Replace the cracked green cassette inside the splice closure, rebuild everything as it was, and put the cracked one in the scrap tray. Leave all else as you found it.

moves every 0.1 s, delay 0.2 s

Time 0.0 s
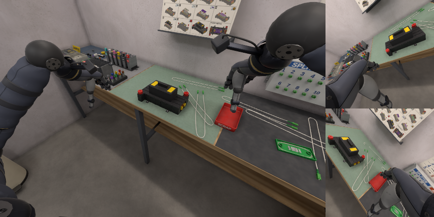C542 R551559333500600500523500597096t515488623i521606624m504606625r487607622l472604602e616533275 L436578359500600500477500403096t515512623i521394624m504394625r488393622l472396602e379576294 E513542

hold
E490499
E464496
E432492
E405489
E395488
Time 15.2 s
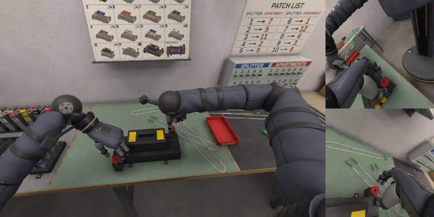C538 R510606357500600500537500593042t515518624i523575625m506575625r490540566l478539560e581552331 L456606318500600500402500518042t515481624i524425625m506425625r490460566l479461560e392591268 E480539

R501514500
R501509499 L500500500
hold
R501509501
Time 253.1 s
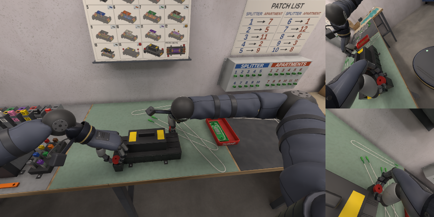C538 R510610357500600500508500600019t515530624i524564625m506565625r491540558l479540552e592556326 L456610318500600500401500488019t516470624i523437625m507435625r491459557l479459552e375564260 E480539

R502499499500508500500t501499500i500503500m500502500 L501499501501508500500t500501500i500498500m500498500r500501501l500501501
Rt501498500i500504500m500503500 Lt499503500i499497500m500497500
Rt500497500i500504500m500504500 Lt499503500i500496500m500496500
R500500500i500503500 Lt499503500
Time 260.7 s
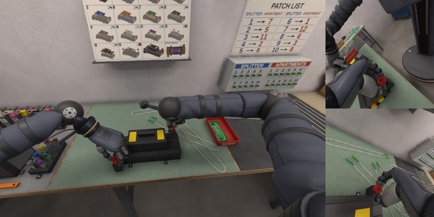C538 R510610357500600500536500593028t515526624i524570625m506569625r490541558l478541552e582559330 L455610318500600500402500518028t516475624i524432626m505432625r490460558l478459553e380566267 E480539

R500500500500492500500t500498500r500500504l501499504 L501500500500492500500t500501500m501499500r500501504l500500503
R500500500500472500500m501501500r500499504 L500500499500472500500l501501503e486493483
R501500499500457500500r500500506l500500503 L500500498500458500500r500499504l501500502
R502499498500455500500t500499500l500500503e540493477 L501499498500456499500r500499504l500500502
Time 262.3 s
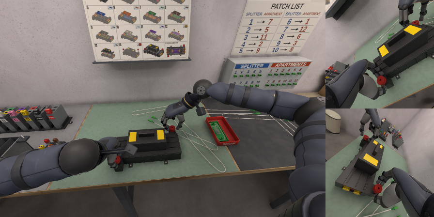C538 R511610357501600500400501498028t515525624i524568625m506568626r490540566l479539560e602556318 L456610318501600500521500402028t515475624i524432626m506431625r490460566l479461560e382569268 E480539

R501500499500490501500t500501500i500499500m500498499 L500499499500490501500t500496500i499502500m501500500
R501499498500518499500t500504499i499497499m500496498r500500499 L499499498499518501500t501494499i499504499m500503499l500500499
R501500498500539499500t501510497i499493498m500493497r500500497l500500498 L499500498499539501500t501487496i498507497m500506497r500500497l500500498
R501499498501545500500t501516494i499490497m500490496 L499500498500544500500t501483494i498510496m500510496l501500497
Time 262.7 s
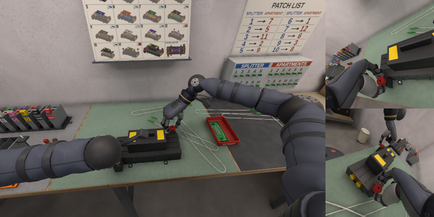C539 R510610357500600500404500473023t515529624i524568625m506566625r490540566l479539560e597558322 L456610318500600500544500410022t516472625i524436626m506433626r490460566l479461560e388565275 E480539

R501499499501543500500t502515495i499491498r500500497l501500497 L499500499500542500500e471491467
R500499499500540501500m499489496r500500497l501501497 L499499499500540500500t499484495i499512497m500510497r500500497l501500497
R500499499500539501500t503514496r500500497 L499499499500539499500
R500499499501539500500t503513496m499490497r500500497l500500498 L499499499500539499500t498484495r499500497l500500497
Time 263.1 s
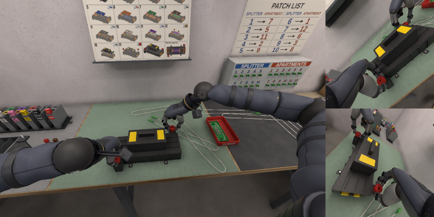C538 R511610357501600500404501529019t514531623i524566625m507565625r490540563l479539557e604556317 L456610318499600499490499400019t517470624i523437625m506435625r491460563l480461557e379562265 E480539

R500499499501539500500m500491497r500500497l500500498 L499499500501539499500i498510497r499500497
R500499499501539500500t502515496l500500498 L499499500500539499500
R500499499500539500500r500501497l500501498 L499499500500540500500r500499497l500499498
R499499500500540500500i498491498l500501498 L499499501500540500500
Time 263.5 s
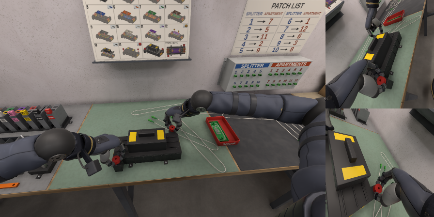C538 R510610357500600500436501577019t516531623i524566625m506564625r491540559l479540554e605555316 L456610317500600500437500422019t516470624i525438626m506435625r490460559l479461554e373560256 E480539

R499499500500541500500t501512496i499492498m500492497 L499499501500541499500e508513511
R499499500500543500500t501510497i499494499m500494498r499501499l500501499 L499500501500544499500
R499499500500547499500t501509497 L499500501500548500500t499485495i498509497m500509496r500499499l500499499
R499499500500538499500t501505499i499498499m500497499 L500499501500539500500t499493498i499504499m500504498
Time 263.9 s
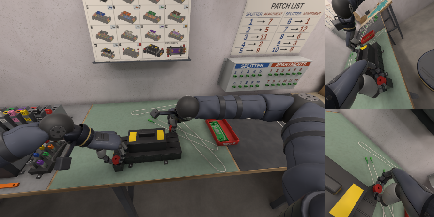C538 R510610357500600499492501600019t515530624i524566625m506564625r491541557l479541552e595557323 L455610318500600500404500472019t516470624i524438626m506435626r490459557l479460552e374562258 E480539

R500499500500519499500t500501500i500501500m499500500r501499500l500499500 L500499501500520499500t500501500i500499500m500500501r500501500l500500501
R500499499500493500500t501500500i500503500m500502500 L500499500500493500500t500501500i500498500m500498500r500501501l500501501
R500500499500468500500t501499500i500504500m500503500 L500500500500468501500t499503500i500497500m500497500
R501500500500455500500t501497500i500504500m500504500e540493479 L500500500500456500500t499503500i500497500m500496500
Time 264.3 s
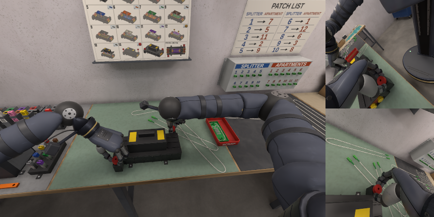C539 R510610356500600500533500594022t514528624i524566625m506564626r490541557l478541552e582560330 L456610318500600500401500514022t517472624i525436626m506434626r490459557l478460552e380566266 E480539

R501500500500455500500t500497500m500504500 L500499500501455499500t499505500i499493500m500496500r500500502l501500502
R501500500500457500500t500497500i500501500 L500500499500457500500t499503500i499495499l501501504
R501500500499458501500r500500502l501500502 L501500499500458500500m500499499r500499505l500500503e494498491
R501500500499458501500m500501500r499500503l501498503e522493483 L500499502500458500500i500500499r500500504l500500502
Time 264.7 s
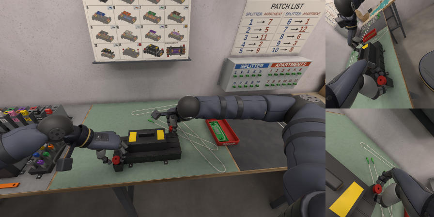C538 R510610357501600500471500596029t515526624i524571625m506569626r491540557l478540552e596558323 L455610318500600500412500453031t516476624i524431626m507430626r490460559l479460553e373563258 E480539

R501501501500460501500t500499500r499501505l500499505 L501500503500459499500i500501500l500500502
R500500502500462501500t500499500r499500505l500499503 L501501501500461500500r500500502
R500500501499462501500l500500502 L500500500500462500500r500500502l500500502
R500499501500462501500r500499503l500500502 L500499500500461500500
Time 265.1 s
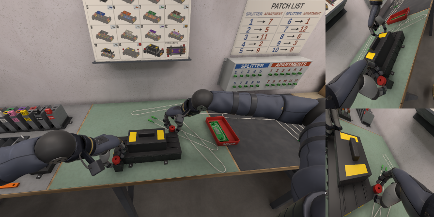C538 R510610356501600500421501562031t515524624i524570625m506570626r490540561l479539555e605555316 L456610317500600500455500411032t516477624i524430625m506429625r490460563l478461557e373563256 E480539

R500500501500461500500r500500502 L501500500499461500500r500500502l501500502
R501500501500458500500t500504500i500495500m500494500r500500503l500500503 L501500501499458500500t499496500i500504500m500504500
R500500500500453500500 L500501501499453500500e535504537
R499500499500459501500t500504500i500495500m500494500 L501500500500459501500i500504500m500504500e533499533
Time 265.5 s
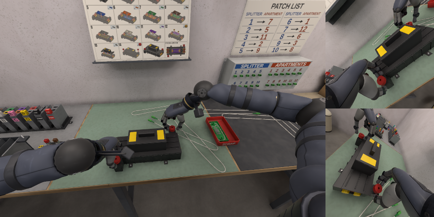C538 R510610357501600500400501508031t515524624i524570625m506570626r490540565l478539558e603557317 L456610317501600500512500401032t516477624i524430625m506429625r490459565l479461559e380566266 E480539

R500500499500477501500t500504500i500501500m500500499 L500499500500477501500t500496500i500504500m500505500
R501500499500501500500 L500500499499502501500i500504500
R501500498500528499500i500497499m500497499 L500500498499528501500t500501500i500499500m499500500
R500500498500543499500t501508498i499493499m500492499r500501498l501500498 L499500498500543500500t500494499i500501500m500502499r500500499e467491468
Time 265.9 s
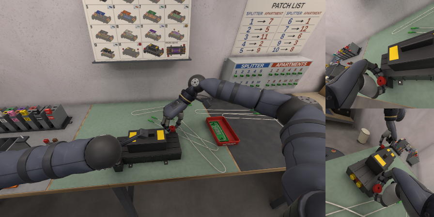C539 R510610357500600500407499463023t515529624i524568626m506566625r490540566l478539560e595559323 L456610317501600500554500416023t515472624i524435625m506434625r490459566l479461559e391567277 E480539

R500499499501544500500t502514496i499490498m500489497r500500497 L499500498500544500500t500488496i499505498m500505497r500500497l500500498
R500499500501541500500t502516495i499491498m500488496l501501497 L499500499500541500500t501482495i499509498m500508497
R500499500500539501500t502517494i499491497m499488495r500500497 L500500500500539499500t500485495i498510497r500500497l501500497e480493472
R501499499501538501500t501516495i499492498m499489496r500500497l501501497 L501499500500538499500t500485495i498511497m500509497r500500497
